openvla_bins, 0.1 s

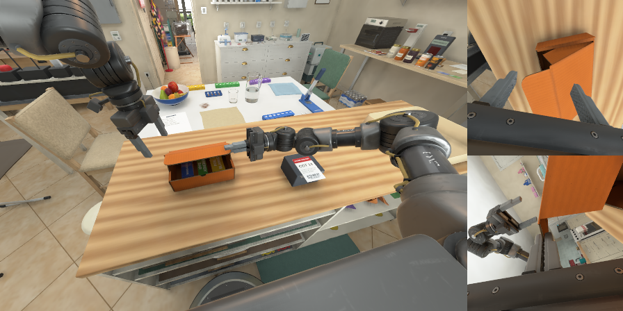R -19 -22 529, -97 18 -18, 6 85 53, 2. L -232 -40 464, 12 69 71, 17 -72 67, 85. Base. Head -14 46. Camera 546, 0 -69 -72

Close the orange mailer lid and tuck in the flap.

128 130 130 145 124 131 0 144 125 138 116 125 105 212 128 128 128 128 128
